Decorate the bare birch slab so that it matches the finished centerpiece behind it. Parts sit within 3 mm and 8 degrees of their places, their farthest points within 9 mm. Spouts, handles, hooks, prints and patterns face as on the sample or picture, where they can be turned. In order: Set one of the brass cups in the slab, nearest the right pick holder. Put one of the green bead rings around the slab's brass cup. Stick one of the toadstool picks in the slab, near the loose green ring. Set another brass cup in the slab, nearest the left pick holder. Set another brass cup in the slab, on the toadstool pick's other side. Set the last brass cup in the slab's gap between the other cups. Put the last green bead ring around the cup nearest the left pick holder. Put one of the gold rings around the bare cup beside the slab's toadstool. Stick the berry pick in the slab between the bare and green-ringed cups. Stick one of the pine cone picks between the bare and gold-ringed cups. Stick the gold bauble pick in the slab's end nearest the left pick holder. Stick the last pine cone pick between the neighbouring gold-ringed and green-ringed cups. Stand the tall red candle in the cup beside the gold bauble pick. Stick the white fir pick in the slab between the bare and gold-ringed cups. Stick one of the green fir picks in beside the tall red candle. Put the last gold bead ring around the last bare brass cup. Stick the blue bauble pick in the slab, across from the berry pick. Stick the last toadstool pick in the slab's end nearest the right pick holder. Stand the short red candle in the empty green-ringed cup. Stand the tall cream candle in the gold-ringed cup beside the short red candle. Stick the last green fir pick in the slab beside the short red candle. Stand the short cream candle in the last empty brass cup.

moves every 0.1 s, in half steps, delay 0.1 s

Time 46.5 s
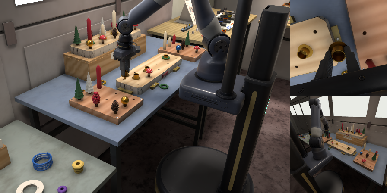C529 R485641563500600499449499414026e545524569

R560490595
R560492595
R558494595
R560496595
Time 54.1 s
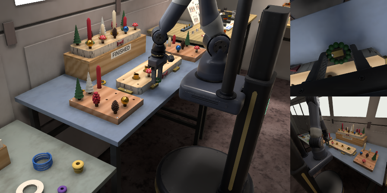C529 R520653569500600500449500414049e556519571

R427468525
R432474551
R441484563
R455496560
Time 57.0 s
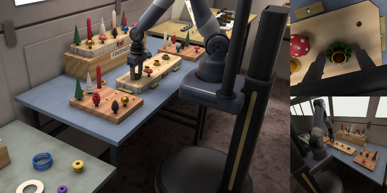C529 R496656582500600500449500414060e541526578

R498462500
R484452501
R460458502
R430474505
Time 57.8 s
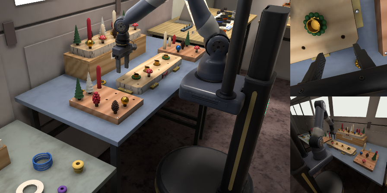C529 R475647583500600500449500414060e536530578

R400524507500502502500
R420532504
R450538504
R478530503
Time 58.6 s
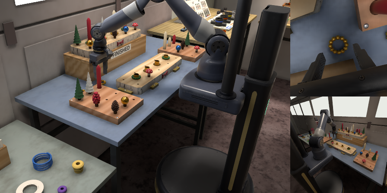C529 R450656584500600500449500414060e518547579

hold
hold
R504496502
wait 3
R502522500
R502546500
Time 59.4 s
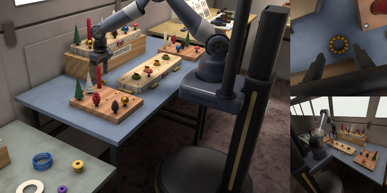C529 R451656584499600500449499414060e518548579

R504550500
R502538500500500500500
R502520500
hold
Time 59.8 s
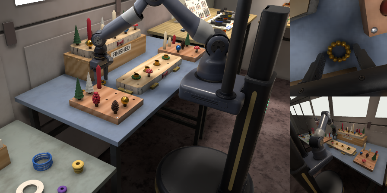C529 R451665584500600500449500414060e515552579

hold
R504498500500500500460
R502498500500500500460
R502498500500500500460
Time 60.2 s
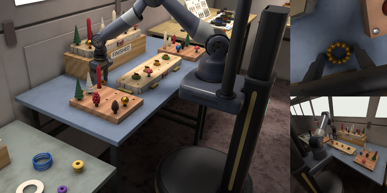C529 R451666584500600500449500414052e514553579

R502498502500500500460
R504494502500500500490
R508478502500500500490
R516462505500498500490
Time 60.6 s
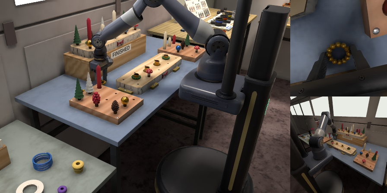C529 R451666584500600500449500414047e515551579

R539454514500496502500
R563454523500494500500
R581458530500492500500
R589462532500492500500
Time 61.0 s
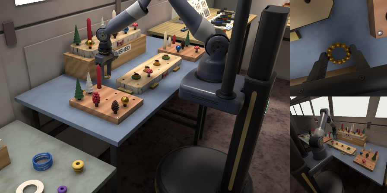C529 R460657587500600500452500412047e525540581

R593466532500492500500
R593470532500490498500
R594472535500490498500
R594472535500492500500
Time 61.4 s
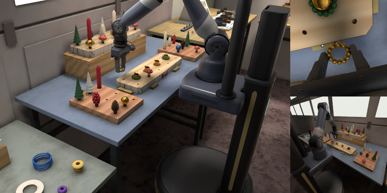C529 R480650595500600500458500409047e539529584

R594476535500492500500
R595482533500490498500
R589488532500490498500
R579496528500492498500
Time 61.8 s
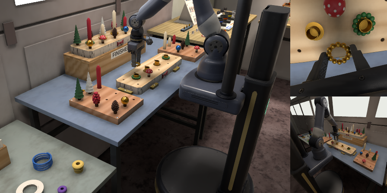C529 R500646602500600499464499407047e553521586

R555510521
R531520512500498500500
R514516505
hold
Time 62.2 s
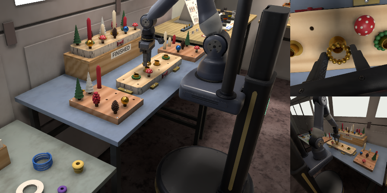C529 R510647606500600499467499406047e555520588

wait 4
R500500500
hold
R500500500
hold
hold
R500510502
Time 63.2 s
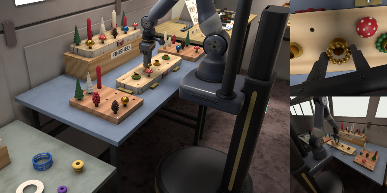C529 R510648606500600499467499406047e555521588

R500518502
R502520500
R502516500
R502518500
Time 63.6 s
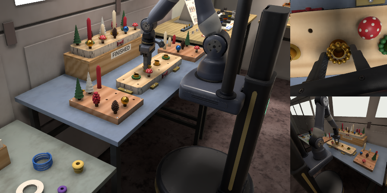C529 R510652606500600499467499406047e551522590

R502518500
R500514500
R502512500
hold
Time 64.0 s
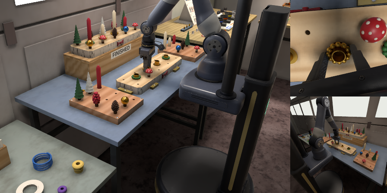C529 R510656606500600499467499406047e548524591

R502502500
hold
hold
R502502500500500500512
hold
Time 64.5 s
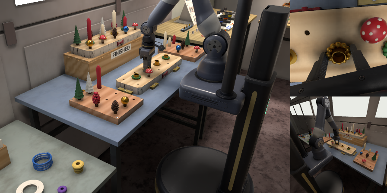C529 R510656606500600500467500406047e548524591

hold
hold
R500484500
R500458500
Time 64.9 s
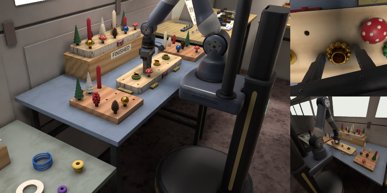C529 R510656606500600500467500406059e548524591

R496434494
R491420480
R478428459500502500500
R463454438500504500500
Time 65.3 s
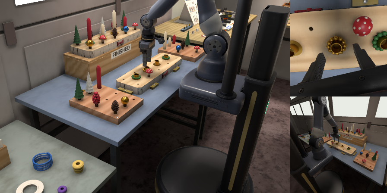C529 R508642603499600500467500406059e560518584

R452478422500506500500
R446492411500506500500
R444498407498506500491
R442498405498506500500
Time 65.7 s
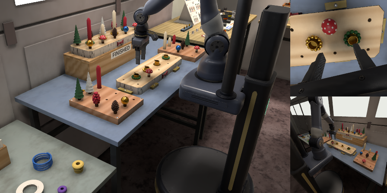C529 R498637585500600501463500407059e556519577

R442498407498506500500
R444498407500506500500
R444498407500506500500
R442498405498506502500
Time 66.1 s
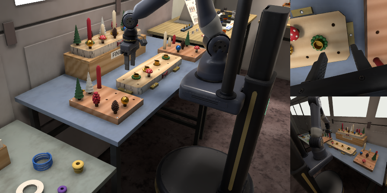C529 R485637565500600501459501409050e547523569

R442498407498506502500
R444498409498506500500
R444500407498506500500
R444502407500506502500
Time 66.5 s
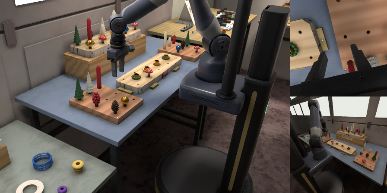C529 R475636547501600500455500411050e540528562

R444504407500506502500
R444508407498506500500
R450514416498506500500
R457520430
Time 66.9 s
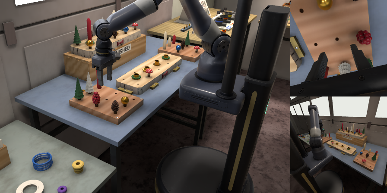C529 R462638526501600500451500413050e531537552

R470534453500504502500
R487556477
R498562494
R502550500
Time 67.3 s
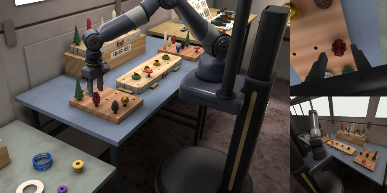C529 R456648515501600500448501414050e523549544

R502530502
R502512502
hold
hold
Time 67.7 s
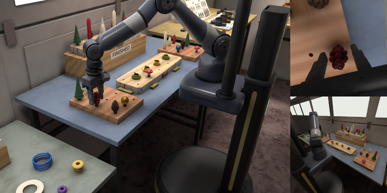C529 R456653515500600500449500414050e522551544

hold
hold
hold
R502496502
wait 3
R502498500500500500496
hold
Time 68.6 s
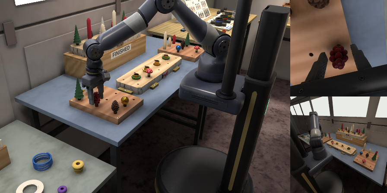C529 R456653515500600500449500414049e522551544

R502500500498500500496
hold
R502498502500500500496
hold
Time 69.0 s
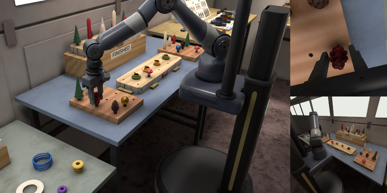C529 R456653515500600499449500414039e522551544

R502498502500500502496
hold
R502498500500500500496
hold
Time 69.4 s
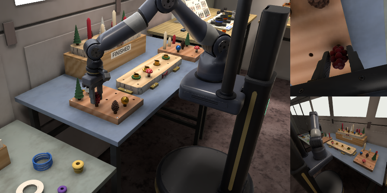C529 R456653515500600499449499414033e522551544

hold
hold
R502486502500500500496
R502466502
R506452510
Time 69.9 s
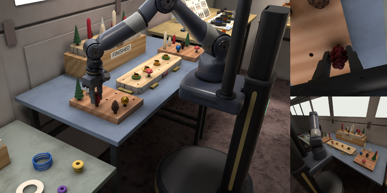C529 R456651515500600500449500414033e523549544

R511450525
R520458549
R528470577
R535478596
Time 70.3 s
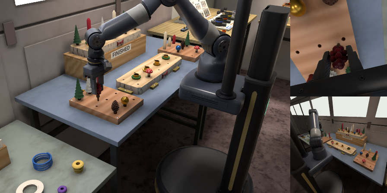C529 R458642522500600500449500414033e528541551

R539486600
R541490602
R541492604
R543492602
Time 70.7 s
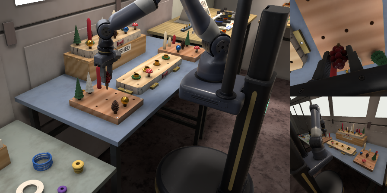C529 R465640541500600499449499414033e533534559

R545494602
R545496602
R545496600
R547496600
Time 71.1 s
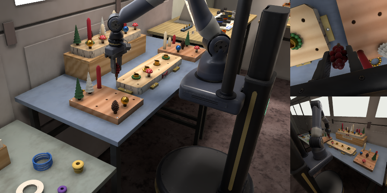C529 R475639566500600499449499414033e541526572

R549496600
R551496599
R553496597
R554496595
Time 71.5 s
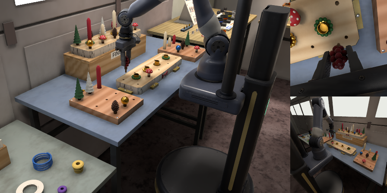C529 R484638585500600499449499414033e546523579

R554496595
R556498595
R560498595
R560498593
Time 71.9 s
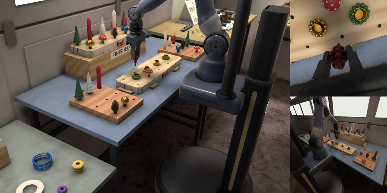C529 R495638606500600499449499414033e553521587

R562498593
R560500591
R562504591
R560508589
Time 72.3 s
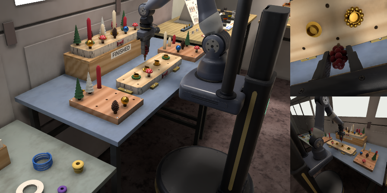C529 R510638629500600499449499414033e560520596

R558512585
R549520568
R532526546
R515522523
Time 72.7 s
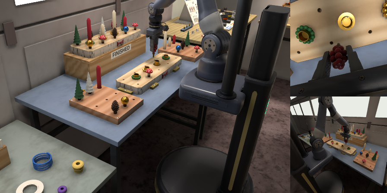C529 R520641644500600499449499414033e561522603

R506510508
hold
hold
hold
hold
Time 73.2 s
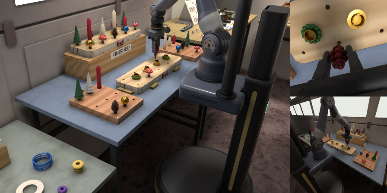C529 R522644647500600500449500414033e561523605

R500500498
R500502498
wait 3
R502508500
R502516500
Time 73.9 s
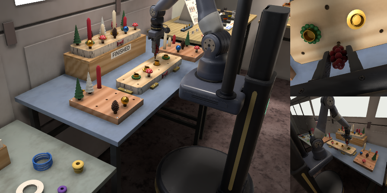C529 R522644647500600500449500414033e560523606

R500522500
R500522498
R502522498
R502518500
